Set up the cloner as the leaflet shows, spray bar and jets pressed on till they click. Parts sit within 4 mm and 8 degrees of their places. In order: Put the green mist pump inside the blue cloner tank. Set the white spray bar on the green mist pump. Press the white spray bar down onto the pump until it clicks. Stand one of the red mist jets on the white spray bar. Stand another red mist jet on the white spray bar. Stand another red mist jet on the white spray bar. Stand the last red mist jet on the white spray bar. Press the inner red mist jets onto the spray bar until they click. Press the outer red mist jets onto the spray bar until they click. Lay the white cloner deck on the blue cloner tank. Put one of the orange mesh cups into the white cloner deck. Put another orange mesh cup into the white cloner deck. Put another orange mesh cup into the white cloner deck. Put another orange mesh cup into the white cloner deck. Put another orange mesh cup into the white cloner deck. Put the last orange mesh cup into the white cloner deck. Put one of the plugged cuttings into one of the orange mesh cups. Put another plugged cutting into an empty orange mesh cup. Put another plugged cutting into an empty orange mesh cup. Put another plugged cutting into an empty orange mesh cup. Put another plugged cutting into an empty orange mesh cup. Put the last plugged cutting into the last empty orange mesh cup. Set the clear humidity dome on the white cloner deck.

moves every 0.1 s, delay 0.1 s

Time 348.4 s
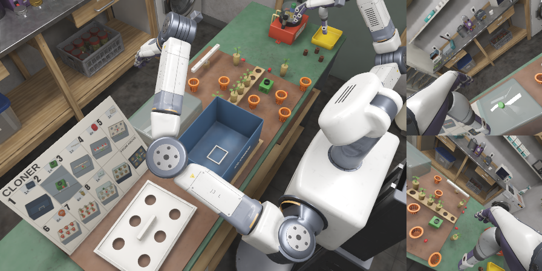C555 R599677499500600500419500558096t515488623i521606624m504606625r487607622l472604602e668689463 L466669437500600500581500442096t515512623i521394624m504394625r487393622l472396602e478658348

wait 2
Ri501500500r500489501l500498501
Ri502500500m501500500r500458494l502476507
Ri502500500m502500500r502437467l506446496
Rm502500500r503451448l507440468
Rl505463455
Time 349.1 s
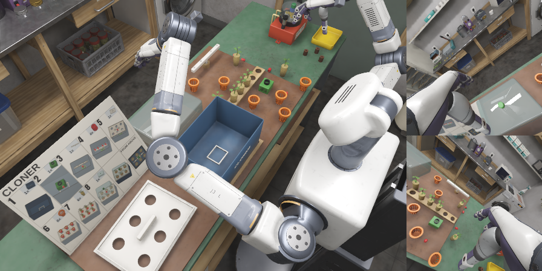C555 R599677499500600500419500558096t515488623i523605624m506606625r489542589l477548596e668689463 L466669437500600500581500442096t515512623i521394624m504394625r487393622l472396602e478658348

Rl501490466
Rl500500486
Rr500500498l500502495
Rr500501496l500501497
hold
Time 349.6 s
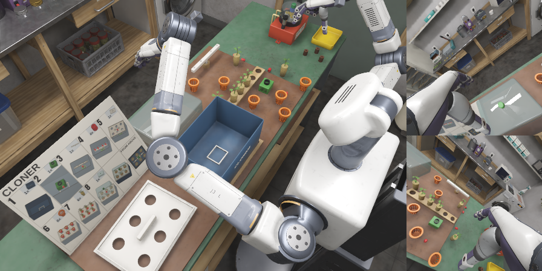C555 R599677499500600500419500558096t515488623i523606624m506606625r490540569l478539561e668689463 L466669437500600500581500442096t515512623i521394624m504394625r487393622l472396602e478658348

R499501500r500500498
R498501500r500500499
R497502500499499500500
R497502500
R497502500499499501500e498503501
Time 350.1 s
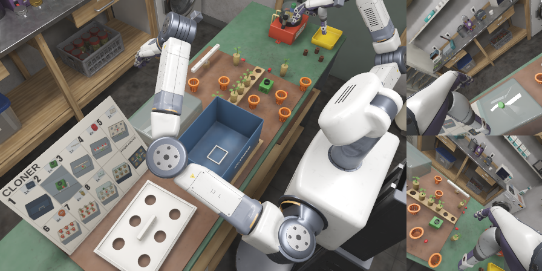C555 R598677499500600499418501558096t515488623i523606624m506606625r490540566l478539560e668689463 L466669437500600500581500442096t515512623i521394624m504394625r487393622l472396602e478658348

R496502499e497504502
R495502499499499501500e497504502
R494503499e496503503
R493503499499498501500e494503504
R492504499499498501500e494503504
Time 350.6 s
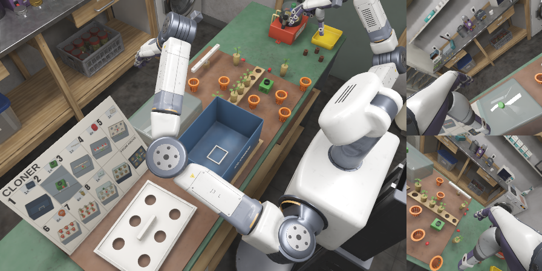C555 R595678499499600498417500556096t515488623i523606624m506606625r490540566l478539560e666690465 L466669437500600500581500442096t515512623i521394624m504394625r487393622l472396602e478658348

R491503499498498501500e496502503
R491503499498498501500e494502504
R490503498499498501500e494502504
R490503498499498501500e494502504
R489503498499498501500e494501504
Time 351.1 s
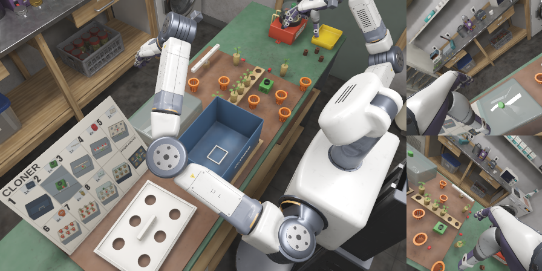C555 R591680498498600495415500553096t515488623i523606624m506606625r490540566l478539560e664692466 L466669437500600500581500442096t515512623i521394624m504394625r487393622l472396602e478658348

R488502498499497501500e494501504
R488502497499497501500e494500504
R488503496499497500500e494501504
R487502496499497500500e493500505
R487501497499497500500e491499506
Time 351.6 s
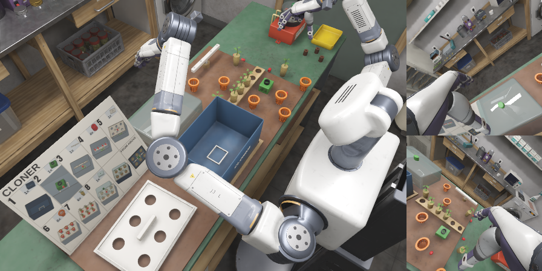C555 R585681497497600494413501549096t515488623i523606624m506606625r490540566l478539560e661692469 L466669437500600500581500442096t515512623i521394624m504394625r487393622l472396602e478658348

R487501496e492499505
R487500496500498500500e492498505
R487500496500497500500e492497505
R487500496500497500500e492496505
R487499496500497500500e492496505
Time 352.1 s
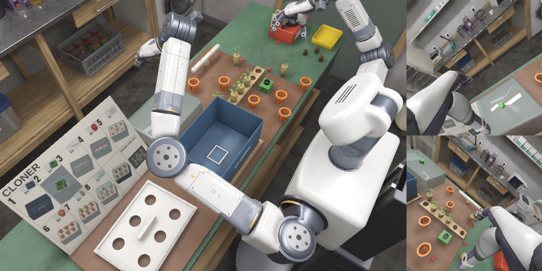C555 R579681495498600493411501545096t515488623i523606624m506606625r490540566l478539560e658691471 L466669437500600500581500442096t515512623i521394624m504394625r487393622l472396602e478658348

R488499495500497500500e494496504
R488499495e494497504
R489498496500498499500e495494504
R490498496e494494504
R491498496501498499500e494494504
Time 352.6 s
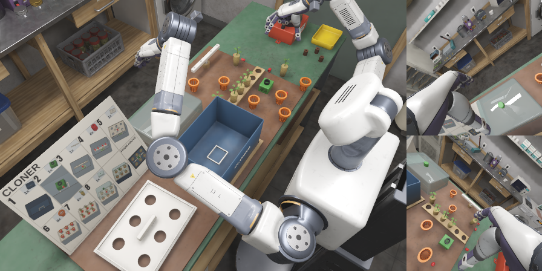C555 R573680493499600493409502542096t515488623i523606624m506606625r490540566l478539560e654687473 L466669437500600500581500442096t515512623i521394624m504394625r487393622l472396602e478658348

R491499496e496494503
R492498497501499499500e497493503
R493498497501499499500e498492502
R493498497501499499500e498491501 Le500499499
R494498497e498492502
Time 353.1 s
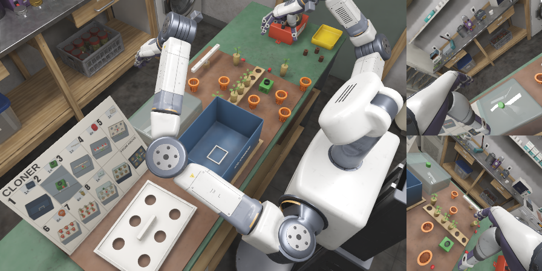C555 R569680491501600494408503540096t515488623i523606624m506606625r490540566l478539560e652684474 L466669437500600500581500442096t515512623i521394624m504394625r487393622l472396602e478657348

R496498498501500499500e499492501 Le501499500
R496498498e498493500
R497499499501500499500e500492500 Le500500499
R498499499500500498500e500493499
R499499500501501498500e501492499 Le500500500
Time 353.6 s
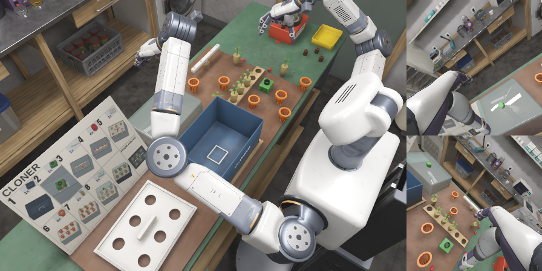C555 R568679490503600496408505540096t515488623i523606624m506606625r490540566l478539560e652681474 L466669437500600500581500442096t515512623i521394624m504394625r487393622l472396602e478657348

R499499500e501494498
R499499500e501496499
R500499500500501499500e501495498
Re502495498
hold
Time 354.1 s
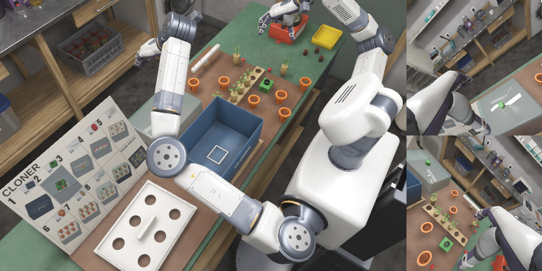C555 R567678490505600496409506541096t515488623i523606624m506606625r490540566l478539560e652678474 L466669437500600500581500442096t515512623i521394624m504394625r487393622l472396602e479657348

R500500500500501500500e501496498
R500500501e502496498
R501500501501501499500e502495498
R501500501501501499500e502496498
R501500500
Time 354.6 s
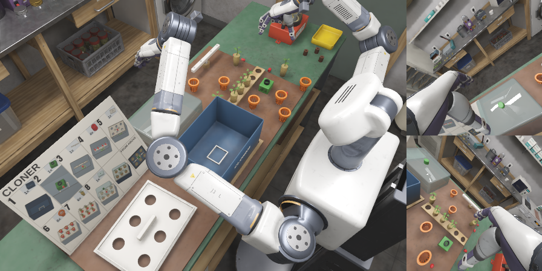C555 R568679491506600497410506542096t515488623i523606624m506606625r490540566l478539560e653677473 L466669437500600500581500442096t515512623i521394624m504394625r487393622l472396602e479657348

R501500500500501500500
hold
R501500501500501500500
hold
Re502498498
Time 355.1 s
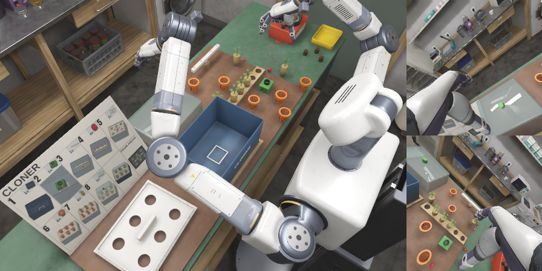C555 R568679491506600497410507544096t515488623i523606624m506606625r490540566l478539560e654676473 L466669437500600500581500442096t515512623i521394624m504394625r487393622l472396602e479657348

hold
R501500500500501500500
hold
hold
hold
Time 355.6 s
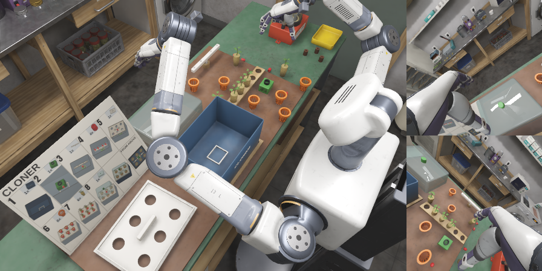C555 R568679491506600497411507545096t515488623i523606624m506606625r490540566l478539560e654675473 L466669437500600500581500442096t515512623i521394624m504394625r487393622l472396602e479657348

R500520500499501499500t500509501i500488501m500491500 L495500479500501500500t500491501i500509501m500509500r500510500l500507504
R500540501499502498500t500512501i500485501m500488500 L491501458500503500500t500489501i500512501m500512500r500512500l500509505
R500554500499503498500t500514501i500487500m500488500 L487501443500504500500t500486501i500513500m500512500r500512500l500509504
R498552498499503498500t500512500i501490500m500488500 L487501442500504500500t500488500i500511500m500512500r500512500l501510504
R499553499499503498500t500505500i501495500m500490500 L487500443500503500500t500494500i500503500m500502500r500507500l501505502
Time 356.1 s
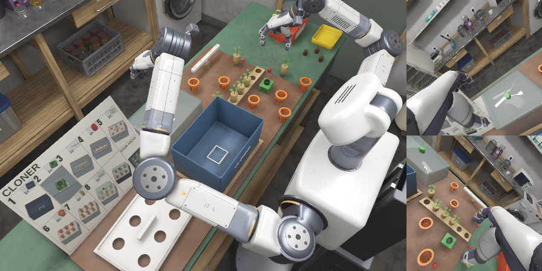C555 R568696491508600495413510547071t515504624i523588625m506591625r490540566l478539560e659681470 L462669419499600500579501438072t515496625i521410625m504409625r488409622l472407608e470662331

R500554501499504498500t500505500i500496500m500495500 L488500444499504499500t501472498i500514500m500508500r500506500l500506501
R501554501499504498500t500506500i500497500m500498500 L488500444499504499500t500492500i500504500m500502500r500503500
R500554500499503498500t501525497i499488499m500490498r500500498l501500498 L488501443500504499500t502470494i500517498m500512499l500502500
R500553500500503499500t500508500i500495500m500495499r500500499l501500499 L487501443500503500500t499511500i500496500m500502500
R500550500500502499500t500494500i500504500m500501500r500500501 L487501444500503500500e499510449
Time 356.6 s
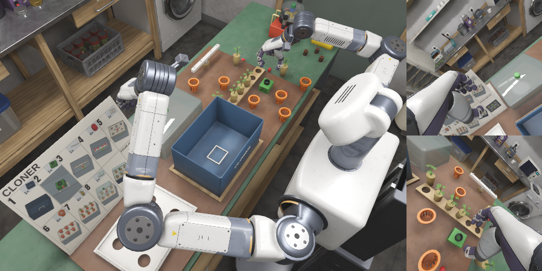C555 R568720491511599493415513552044t515521624i523578625m506580624r490540565l479539559e663684467 L457669394500600501575501434035t516471623i521425625m504418625r488415622l472413609e465667312

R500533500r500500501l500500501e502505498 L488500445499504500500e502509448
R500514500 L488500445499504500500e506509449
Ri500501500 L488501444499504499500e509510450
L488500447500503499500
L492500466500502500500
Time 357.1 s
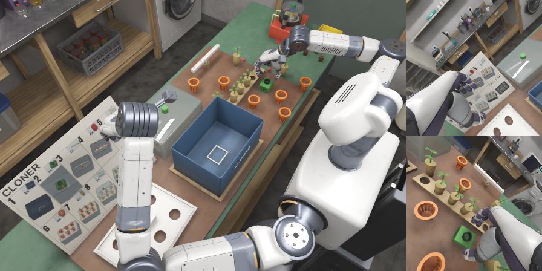C555 R568731491512599493416514553060t515509624i524584625m506584625r490540566l479539560e664685466 L450670364500600500571500429059t515490624i521416626m504416625r488415622l473413609e468673282

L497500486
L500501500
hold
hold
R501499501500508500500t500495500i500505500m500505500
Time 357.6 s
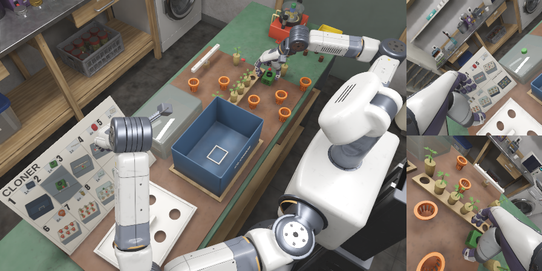C555 R568731491512599493416514553060t515509624i524584625m506584625r490540566l479539560e664685466 L449670361500600500570500429060t515490624i521415626m504416625r488415622l473413609e468674279

R502500504500516500500
R502500506500521500500
R502500507500521500500
R502500507500521500500
R502500506500521500500
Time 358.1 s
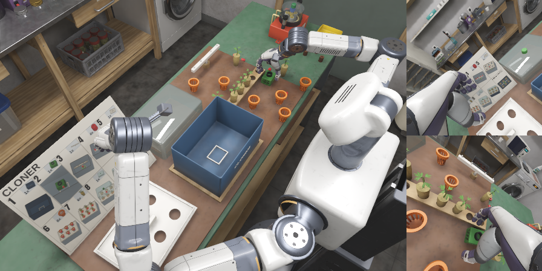C555 R569731494509599489436514576069t515505624i524589625m506589625r490540566l479539560e663685467 L449670361500600500570500429060t515490624i521415626m504416625r488415622l473413609e468674279

R502500506500521500500
R502500506500521500500
R503500506500520500500
R503500506500520499500
R502500506500520499500
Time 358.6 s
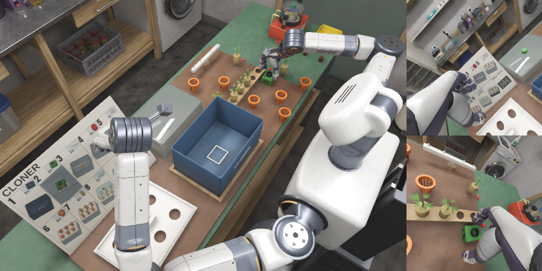C555 R570731496505599487463514592069t515505624i524589625m506589625r490540566l479539560e661683469 L449670361500600500570500429060t515490624i521415626m504416625r488415622l473413609e468674279

R502500506500521500500
R502500506500521500500
R503500506500521500500
R502500505500521500500
R502501505500521500500
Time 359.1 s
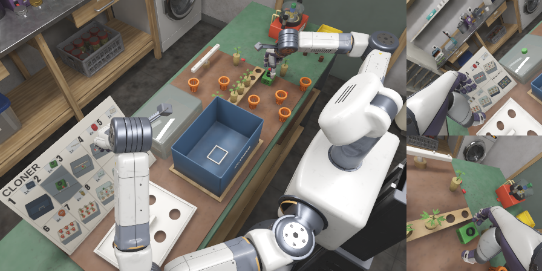C555 R571731499499599486501514599069t515505624i524589625m506589625r490540566l479539560e655681473 L449670361500600500570500429060t515490624i521415626m504416625r488415622l473413609e468674279

R502501506500521499500
R503500506500520499500
R503500506500521500500
R502500506500521500500
R502500505500521500500e486494505
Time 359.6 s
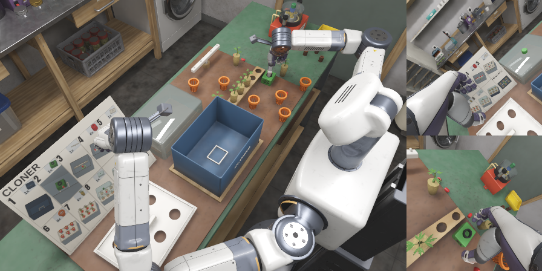C555 R572731502495599487535514592069t515505624i524589625m506589625r490540566l479539560e649680475 L449670361500600500570500429060t515490624i521415626m504416625r488415622l473413609e468674279

R502500505500519500500e489493504
R502500504500513500500
hold
R500500500
hold
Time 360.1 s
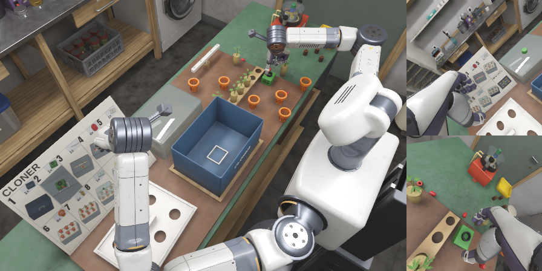C555 R573731504492599488552514584069t515505624i524589625m506589625r490540566l479539560e646678477 L449670361500600500570500429060t515490624i521415626m504416625r488415622l473413609e468674279

hold
R500516500
R500532499
R501536499 L500500500
R500526500
R500513500
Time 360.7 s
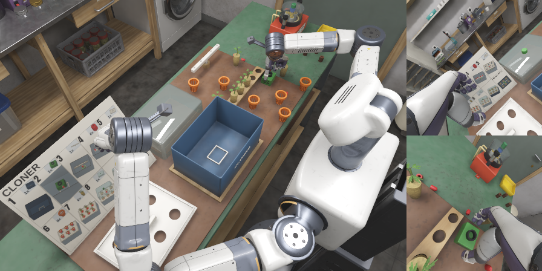C555 R573740503493599488552514584069t515505624i524589625m506589625r490540566l479539560e645680477 L449670361500600500570500429060t515490624i521415626m504416625r488415622l473413609e468674279

R500505500
hold
hold
hold
Rt500506500i500495500m500495500
hold
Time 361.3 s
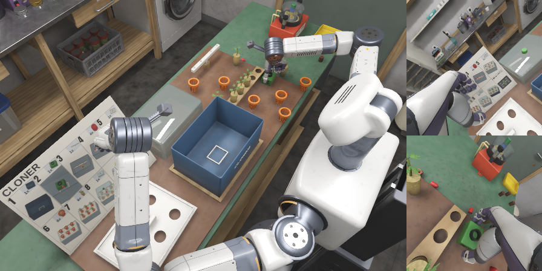C555 R573743503493599488552514584069t515505624i524589625m506589625r490540566l479539560e645680477 L449670361500600500570500429060t515490624i521415626m504416625r488415622l473413609e468674279

Rt500506500i500495500m500495500
Rt500505500i500495500m500495500
Rt500504500i500495500m500495500
Rt500504500i500495500m500495500
Ri500498500m500499500
Rt501514499i500495500m500495499r500500498l500500498
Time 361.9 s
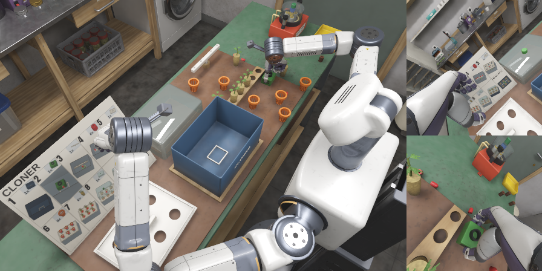C555 R573743503493599488552514584054t515511624i524580625m506580625r490540566l479539560e645680477 L449670361500600500570500429060t515490624i521415626m504416625r488415622l473413609e468674279

Rt501524496i499490499m500491498r500500497
Rt502527495i499488498m500488497r500500497l501500497
R499491501500499500500t502527495i499486498m500486497r500500497
R496475503i499485498r500500497l501501497
R494457504500497500500r500500497
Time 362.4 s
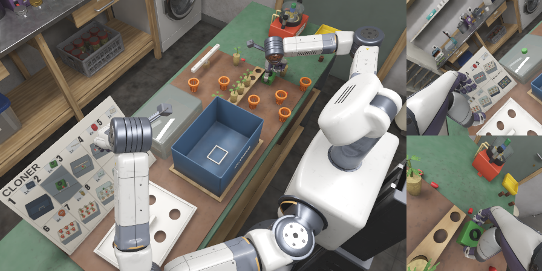C555 R573740504493599488551514585051t515514624i524580625m506580625r490540562l479539556e645680477 L449670361500600500570500429060t515490624i521415626m504416625r488415622l473413609e468674279

R495445502500495500500r500500497l500500498
R496443497500491500500i499486498r500500497l500500498
R494447491500486500500
R491458484500482500500e500490499
R487470479500480500500r499501498l500501498e498491500
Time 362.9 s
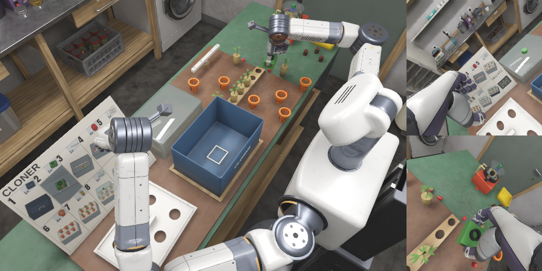C555 R569715501495599487535514593051t515514624i524580625m507580625r491540558l479540553e645676477 L449670361500600500570500429060t515490624i521415626m504416625r488415622l473413609e468674279

R485482475500480500500e498492500
R484489474500479500500
R484493473500479500500r500502499l500501499
R484494473500479500500
R484495473500479500500
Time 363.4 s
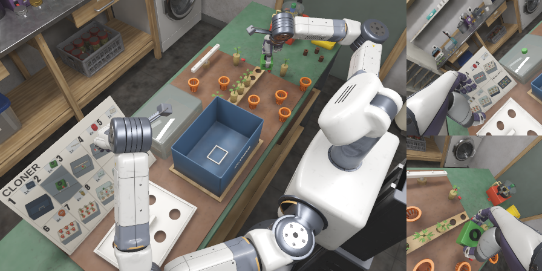C555 R563709490499599486505514599051t515514624i524580625m507580625r490542556l478541551e644673477 L449670361500600500570500429060t515490624i521415626m504416625r488415622l473413609e468674279

R484495473500479500500
R484495473500479500500
R484495473500479500500
R484495472499479500500
R484494473499479500500
